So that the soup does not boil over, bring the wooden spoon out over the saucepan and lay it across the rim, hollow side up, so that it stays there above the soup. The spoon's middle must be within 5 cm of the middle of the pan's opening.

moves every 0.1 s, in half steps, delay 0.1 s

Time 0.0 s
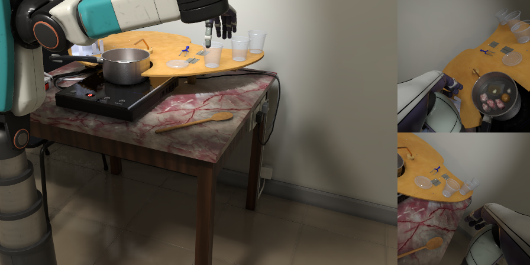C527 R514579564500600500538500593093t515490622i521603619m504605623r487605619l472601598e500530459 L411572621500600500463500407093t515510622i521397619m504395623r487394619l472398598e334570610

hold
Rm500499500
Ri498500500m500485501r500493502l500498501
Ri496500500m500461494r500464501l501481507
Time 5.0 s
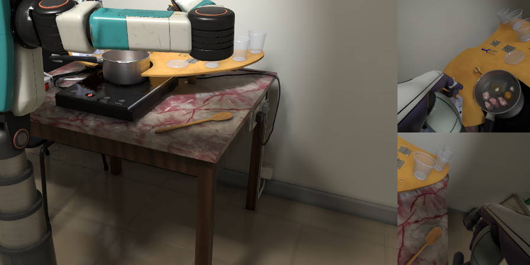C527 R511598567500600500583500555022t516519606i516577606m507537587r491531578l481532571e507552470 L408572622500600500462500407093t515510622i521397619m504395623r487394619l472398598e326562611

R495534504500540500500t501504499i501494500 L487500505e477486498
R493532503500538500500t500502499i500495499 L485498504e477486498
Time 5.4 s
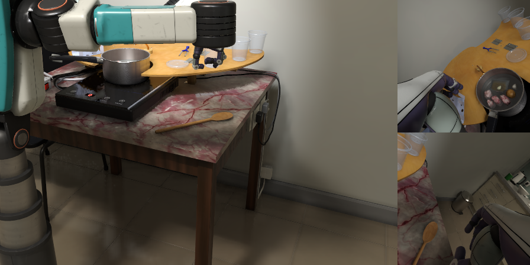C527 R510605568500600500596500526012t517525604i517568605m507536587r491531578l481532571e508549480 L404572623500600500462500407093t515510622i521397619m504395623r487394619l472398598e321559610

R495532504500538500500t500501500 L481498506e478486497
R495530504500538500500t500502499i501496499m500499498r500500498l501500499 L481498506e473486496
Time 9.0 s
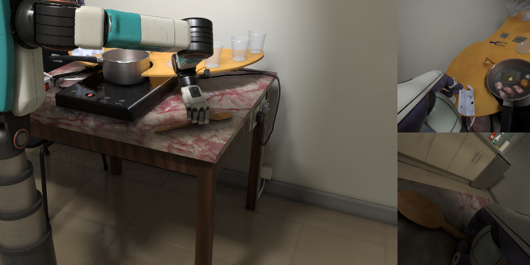C527 R504656573500600500542500409000t517534604i519558603m506536587r491531578l482532571e498570526 L390572629500600500462500407093t515510622i521397619m504395623r487394619l472398598e304556607

Rm501499497r500499497l501500497
Rm500498496r500499496
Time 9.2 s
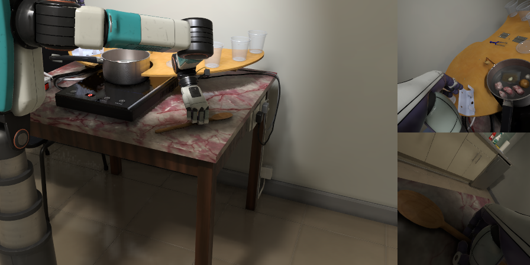C527 R504656573500600500542501409000t517535604i519558603m506536587r491531578l482532571e498570526 L390572629500600500462500407093t515510622i521397619m504395623r487394619l472398598e304556607

Rt500502500i500498500m500498496r500499496l501499497
Rm500499496r500499496l501500497
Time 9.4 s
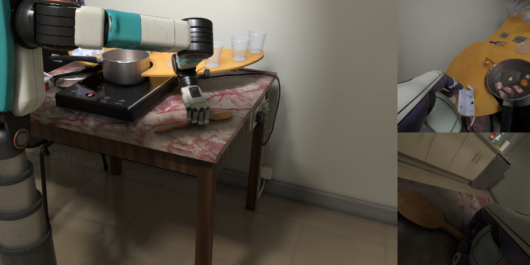C527 R504656573500600500542501409000t517534603i519558603m507535584r492531576l482532568e498570526 L390572629500600500462500407093t515510622i521397619m504395623r487394619l472398598e304556607

hold
hold
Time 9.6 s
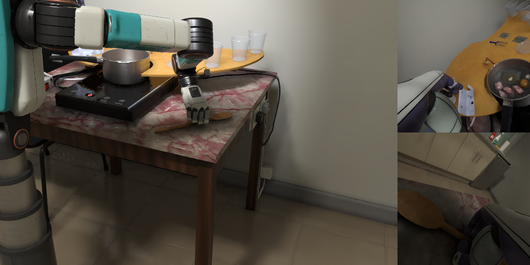C527 R504656573500600500542500409000t517535604i519557603m506534582r492530574l482531567e498570526 L390572629500600500463500407093t515510622i521397619m504395623r487394619l472398598e304556607

R499490502
R495474504
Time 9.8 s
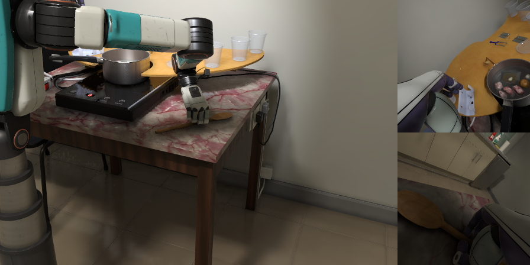C527 R504656573500600500542501409000t517535604i519558604m507534581r492530572l482532565e498570526 L390572629500600500463500407093t515510622i521397619m504395623r487394619l472398598e304556607

R486446510
R477426516500498500500e505462503
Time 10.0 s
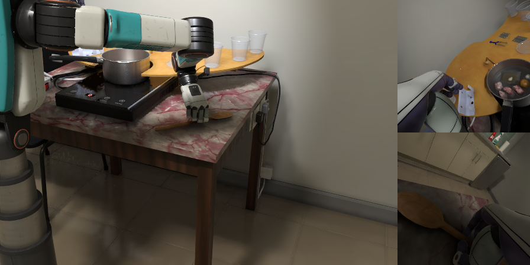C527 R504654574499600500542501409000t517535604i519558604m507534581r492530572l482532565e499569526 L390572629500600500463500407093t515510622i521397619m504395623r487394619l472398598e304556607

R470420518500488500500
R467426519498476499500
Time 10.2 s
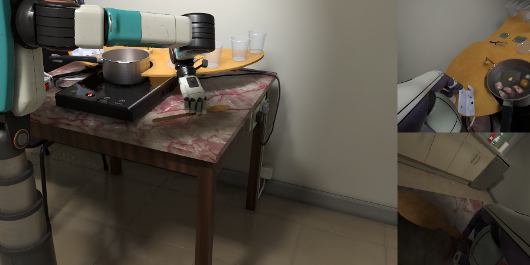C527 R501646575500600501543501410000t517535604i519558604m507534581r492530572l482532565e499565526 L390572629500600500463500407093t515510622i521397619m504395623r487394619l472398598e304556607

R470440515498470499500
R474454513500466500500
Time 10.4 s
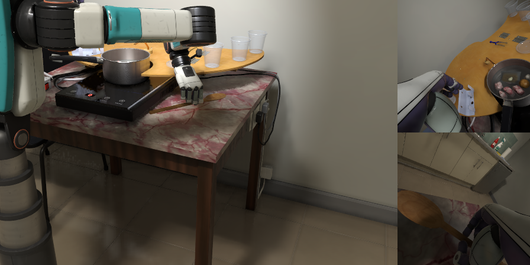C527 R498638577500600500551500414000t517535604i519558604m507534581r492530572l482532565e500561526 L390572629500600500463500407093t515510622i521397619m504395623r487394619l472398598e304556607

R478464511500462500500
R479466512500462500500
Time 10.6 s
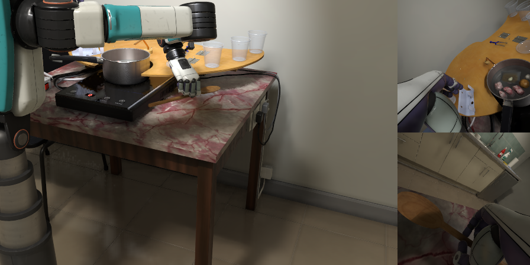C527 R495633579500600500561500421000t517535604i519558604m507534581r492530572l482532565e500558526 L390572629500600500463500407093t515510622i521397619m504395623r487394619l472398598e304556607

R478468514500462500500e500476500
R477468516500462500500e500474500
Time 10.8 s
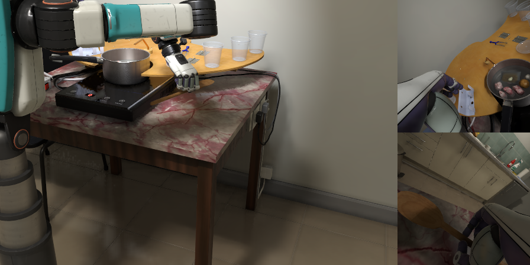C527 R492629580500600500572500431000t517535604i519558604m507534581r492530572l482532565e500556526 L390572629500600500463500407093t515510622i521397619m504395623r487394619l472398598e304556607

R475470514500462500500e499478502
R475472514500464500500
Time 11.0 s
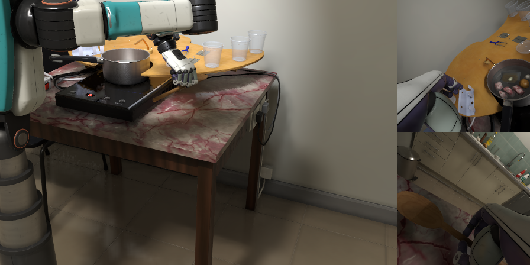C527 R490626582500600500582500442000t517535604i519558604m507534581r492530572l482532565e500553526 L390572629500600500463500407093t515510622i521397619m504395623r487394619l472398598e304556607

R474472516500464500500
R471474516500462500500
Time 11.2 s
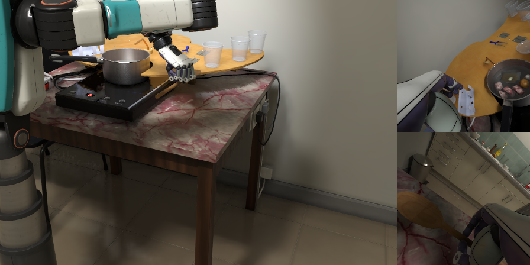C527 R487623584500600500589500454000t517535604i519558604m507534581r492530572l482532565e500551526 L390572629500600500463500407093t515510622i521397619m504395623r487394619l472398598e304556607

R472474519500462500500
R472476519500464500500
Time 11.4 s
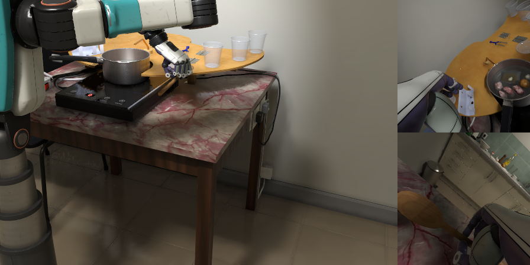C527 R484620586500600500595500467000t517535604i519558604m507534581r492530572l482532565e500550526 L390572629500600500463500407093t515510622i521397619m504395623r487394619l472398598e304556607

R470478518500464500500
R469480520500462500500e497482505
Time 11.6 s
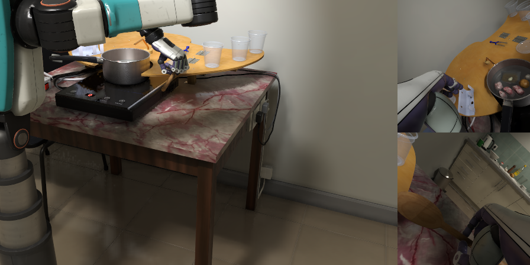C527 R481618588500600500598500481000t517535604i519558604m507534581r492530572l482532565e499548527 L390572629500600500463500407093t515510622i521397619m504395623r487394619l472398598e304556607

R471480521500462500500e499482502
R471482521502462501500e496484502 Le498494499
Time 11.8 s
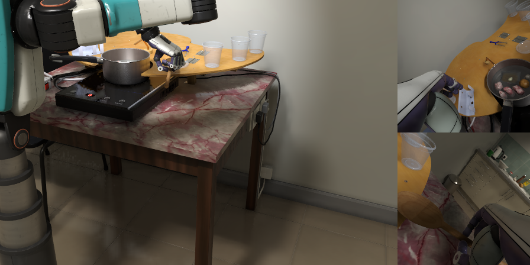C527 R478615590500600500600500495000t517535604i519558604m507534581r492530572l482532565e499547527 L390572629500600500463500407093t515510622i521397619m504395623r487394619l472398598e304556607

R468484521502462501500
R468486521500462500500
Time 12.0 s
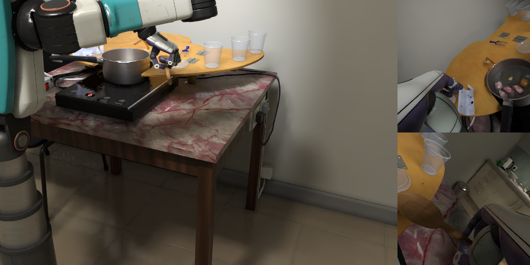C527 R474614593500600500599500510000t517535604i519558604m507534581r492530572l482532565e499545528 L390572629500600500463500407093t515510622i521397619m504395623r487394619l472398598e304556607

R469492523500464500500
R470488525500464500500
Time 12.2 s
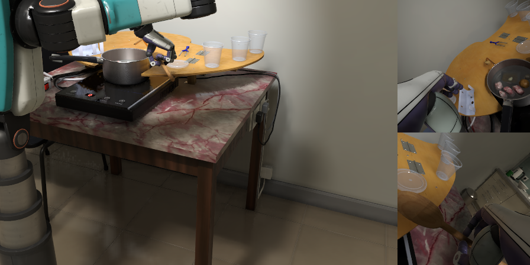C527 R471612595500600500597500524000t517535604i519558604m507534581r492530572l482532565e498544528 L390572629500600500463500407093t515510622i521397619m504395623r487394619l472398598e304555606

R469488523500462500500
R468490521502462501500
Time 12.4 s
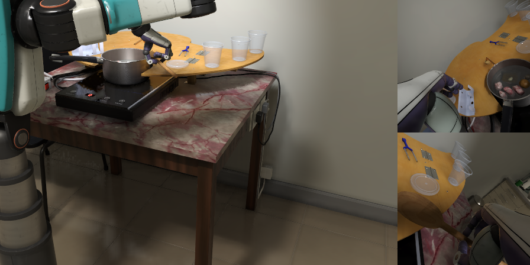C527 R468611598500600500593500537000t517535604i519558604m507534581r492530572l482532565e498543529 L390572629500600500462500407093t515510622i521397619m504395623r487394619l472398598e304555606

R468494524502462501500e498490503
R467496526500462500500
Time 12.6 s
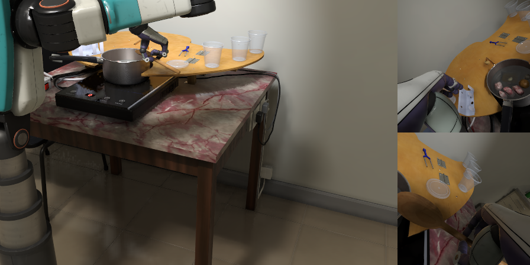C527 R464610600500600500586500551000t517535604i519558604m507534581r492530572l482532565e498543529 L390572629500600500462500407093t515510622i521397619m504395623r487394619l472398598e304555607

R466494525500462500500
R467494526502464501500
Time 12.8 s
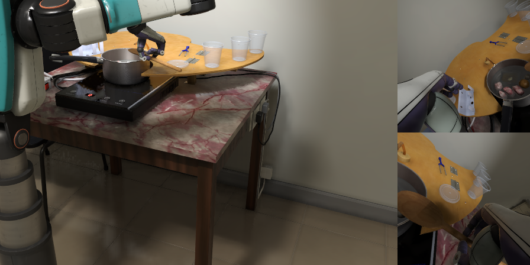C527 R461610603500600500578500563000t517535604i519558604m507534581r492530572l482532565e497542530 L390572629500600500462500407093t515510622i521397619m504395623r487394619l472398598e304555607

R468496524502464501500
R468498524500462500500
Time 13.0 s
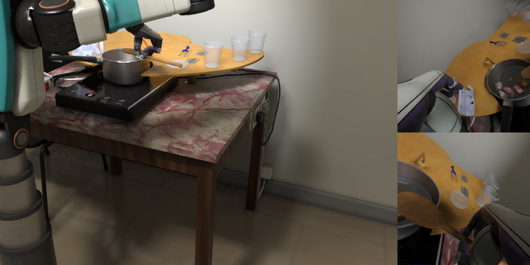C527 R457609606500600500569500573000t517535604i519558604m507534581r492530572l482532565e497542530 L390572629500600500462500407093t515510622i521397619m504395623r487394619l472398598e304555607

R468498524500462500500
R468498524500462500500e497496508
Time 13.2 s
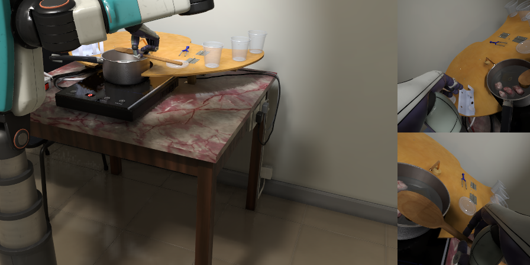C527 R454609609500600500557500582000t517535604i519558604m507534581r492530572l482532565e496542531 L390572629500600500462500407093t515510622i521397619m504395623r487394619l472398598e304555607

R468498524502462501500e494494508
R467498526502464501500
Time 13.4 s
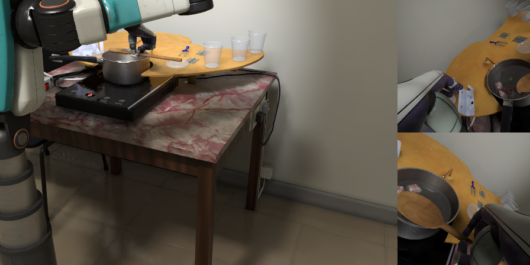C527 R450609612501600500545500589000t517535604i519558604m507534581r492530572l482532565e496542532 L390572629500600500463500407093t515510622i521397619m504395623r487394619l472398598e304555607

R468498524500464500500
R468500524500462500500 L500500500
